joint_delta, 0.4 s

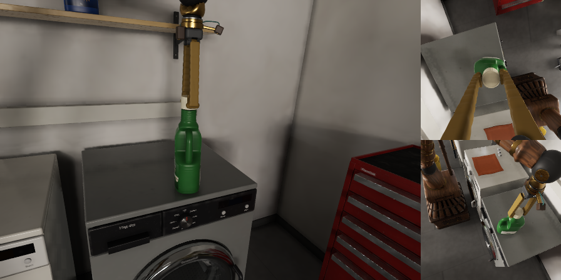R joints -32 27 73 0 79 -141, 795 480 313, 0 0 -100, -13 -99 0, 57. Camera 477 -267 457, 45 83 -33, 89 -46 6

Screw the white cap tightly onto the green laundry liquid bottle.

R500502517499480500475
